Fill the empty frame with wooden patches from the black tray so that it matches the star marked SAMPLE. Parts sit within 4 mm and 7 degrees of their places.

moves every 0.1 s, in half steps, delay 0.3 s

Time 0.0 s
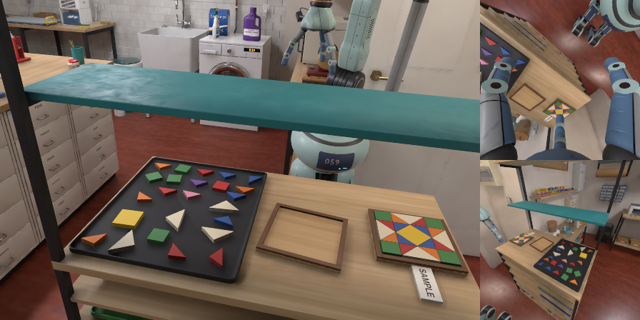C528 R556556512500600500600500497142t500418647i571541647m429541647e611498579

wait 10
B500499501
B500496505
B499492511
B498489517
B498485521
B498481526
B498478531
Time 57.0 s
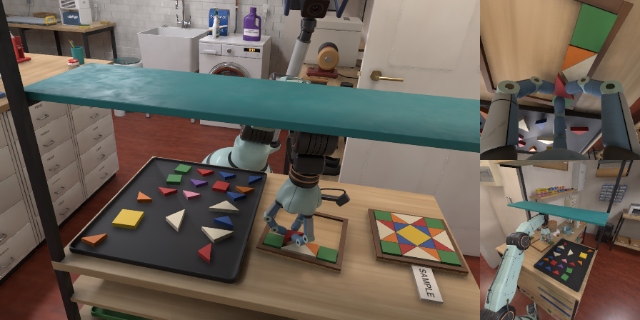C528 R534629406493600507442502418019t500482632i515509632m485508632e535574488

R498506501t500503498i493496495m507497495
R500506500
R499506498
R497506495
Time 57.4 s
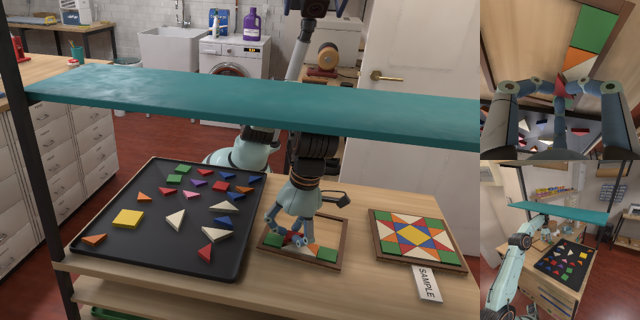C528 R534630406493599508442503419019t500482632i515509632m485508632e535575487

R493504493
R493502493
hold
R500500500
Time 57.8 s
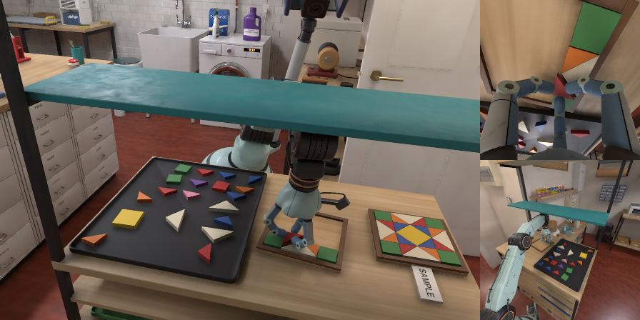C528 R534631405493599508442503419019t500482632i515508632m485508632e534576486

hold
Ri493497496
Rt500502499i497499498m503499498
Rt500499500i501500500m499500500
Rt500497500i502501500m498501500
Rt500495500i504502500m496502500
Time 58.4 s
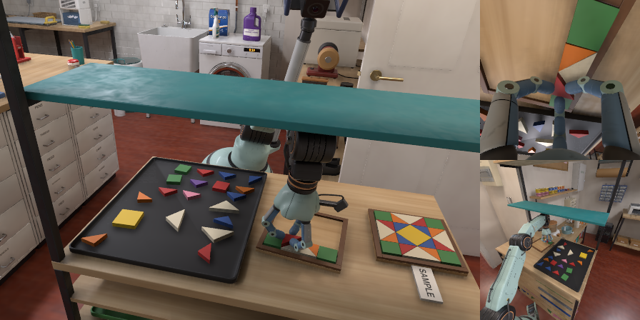C528 R533631405493599508442503419019t500482632i515508632m485508632e534576486

Rt500489500i510506500m490506500
Rt500489500i510506500m489507500
hold
Ri504503501
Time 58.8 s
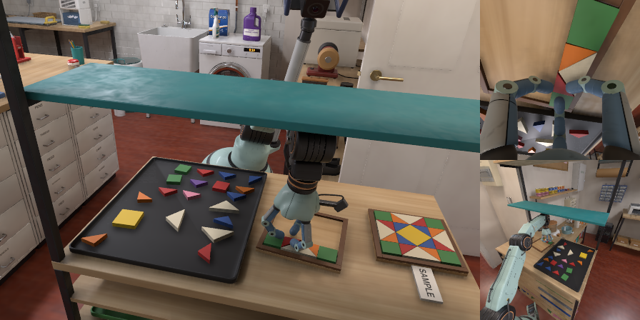C528 R533631405493599508442503419026t500478632i518510632m482509632e534576486

R500494500
R500486500
R489484502500494500500
R472484504501482497500
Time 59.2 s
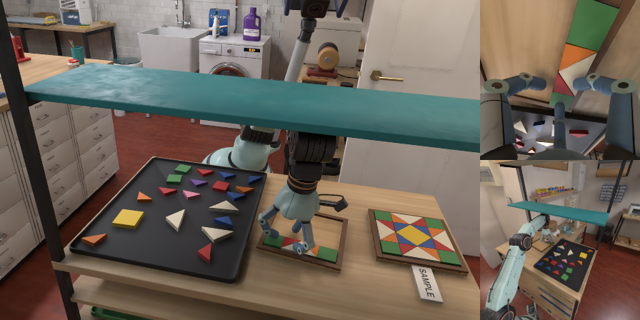C528 R533631405493599508442503419047t500468632i527515632m473515632e534577486

R449490510499468496500
R429500513501456494500
R408506517501444494500
R391506519501434494500
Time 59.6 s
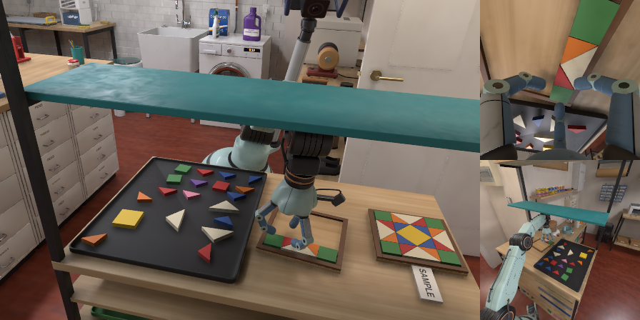C528 R529627405494600508450504414047t500468632i527516633m472515632e532574488

R383504522501428494500
R382504520500426493500
R382502520498424494500
R378498522498424497500
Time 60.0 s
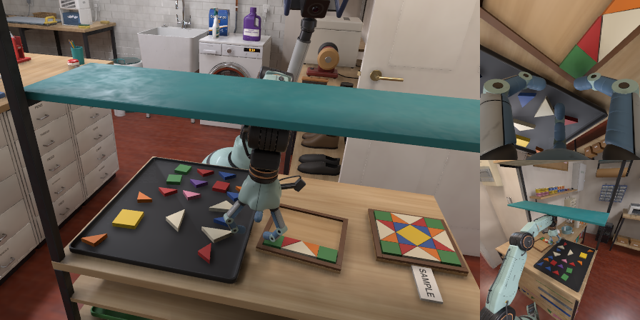C528 R508628410496600506492506400047t500468632i527516633m472515632e523568492

R381496523498426497500
R382496520499424496500
R377498521499424498500
R380500521499424498500
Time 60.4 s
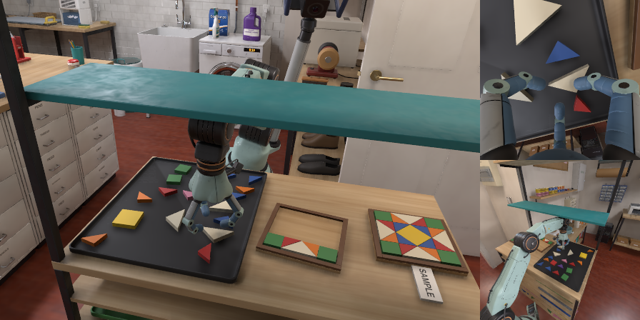C528 R482628415498600503547504412047t500468632i527516633m472515632e512566494

R389500520498430497500
R406500516497440499500
R426500515497452499500
R446498509498464501500
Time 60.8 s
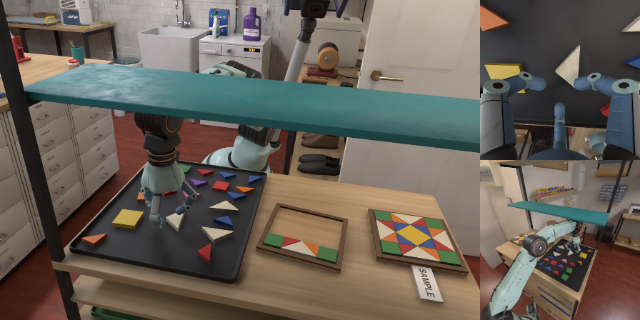C528 R456628420499600502587501451047t500468632i527516633m472515632e498571494

R466498506500478500500
R482498502500490500500
R494500502500496500500
hold
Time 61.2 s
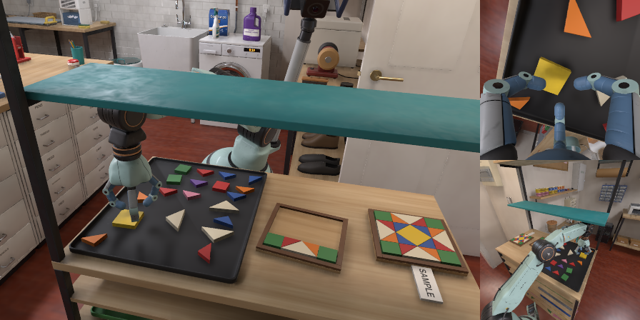C528 R442628423500600500598500481047t500468632i527516633m472515632e489575494

R500498500
hold
hold
Rt500500501i501501501m499501502
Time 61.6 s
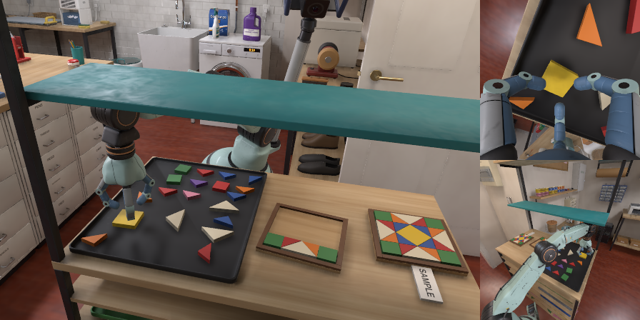C528 R440628423500600500599500484047t500468632i527516633m472515632e489576494

Rt500496507i509505512m492505513
R499502498t500488514m492505513
Ri509505510m491505510
hold
R500502500
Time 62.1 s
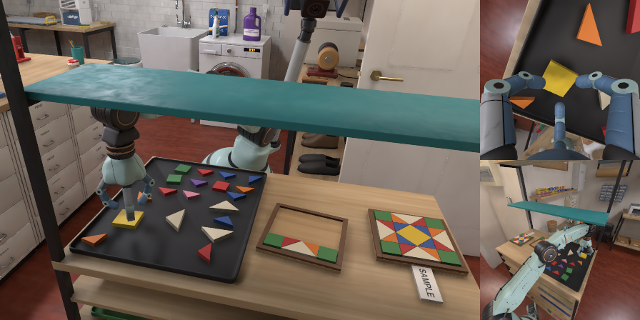C528 R440628423500600500599500484062t500463640i535520642m465520643e489576494

R500506500
R500508500t500498499
R500506500t500498500
R500506500498500501500t500499500
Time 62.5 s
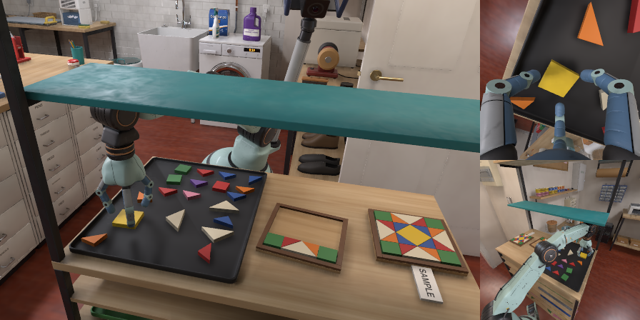C528 R440628423500600500599500484073t500456647i539522646m461522646e489576494

R500506500
R500504500
R500504500
R500506500
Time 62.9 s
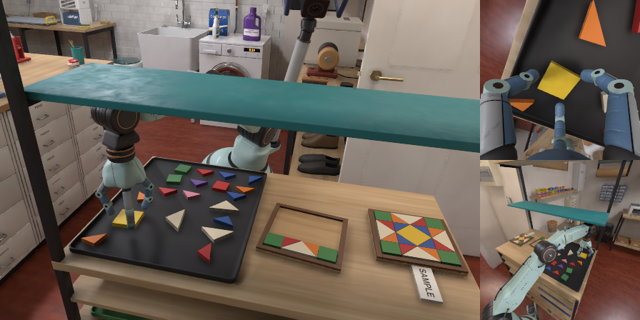C528 R440630423500600500599500484074t500455646i539522646m461522646e489575494

R500506500
hold
hold
hold
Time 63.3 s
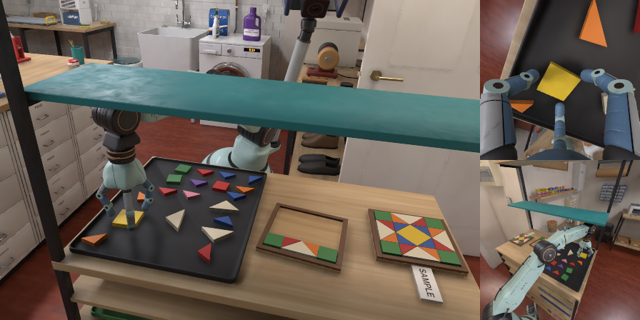C528 R440631423500600500599500484074t500455646i539522646m461522646e489575494

R500508500t500505496i496498496m505497494
R500514500
R500510500t500506494i495497494m505498494
Rt500505494i496497494m504498494
Rt500505494i500500501m500500501
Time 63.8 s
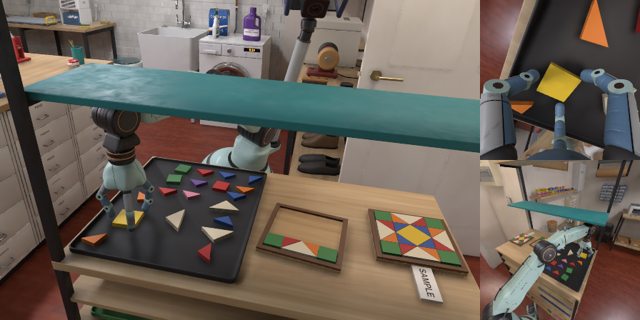C528 R440632423500600500599500484068t500458644i536521644m464520643e490575494

Rt500503500i497499501m504498500
Rt500502502i492497500m508496500
R500500500t500505502i488494497m511494497
R500492500t500505500
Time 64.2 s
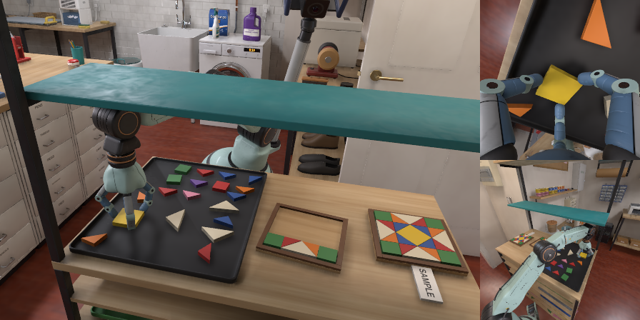C528 R440633423500600500599500484061t500464637i535520641m466519640e490575494

R500484500t500505499
R500480500i492497498m508498498
R504478499m509498498
R522486500500496500500
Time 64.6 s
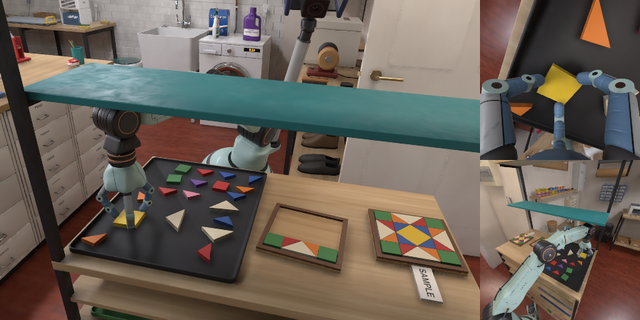C528 R440631423500600500599500484053t500468640i532516641m468516640e490575494

R531494499500494500500
hold
hold
hold
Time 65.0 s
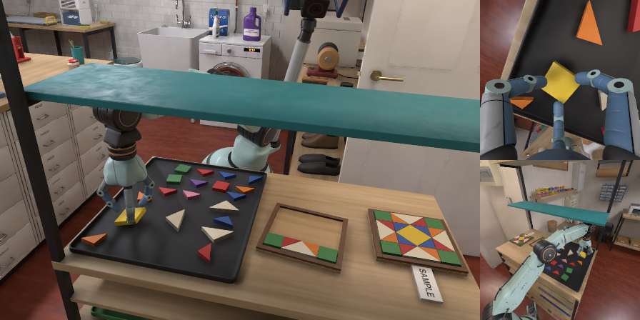C528 R443628423500600500599500486052t500469639i532516641m469515640e492573495

R500500500
hold
hold
hold
